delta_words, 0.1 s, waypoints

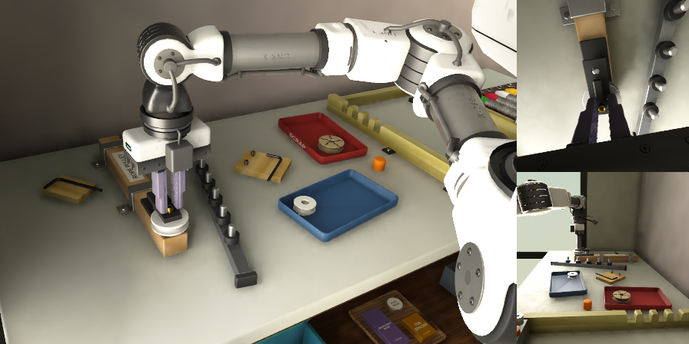R -105 422 588, -1 100 0, 82 1 57, 14. Camera 505, 3 52 85, 100 -6 0

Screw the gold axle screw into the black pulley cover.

R left 7 away 5 cw 6 close 1
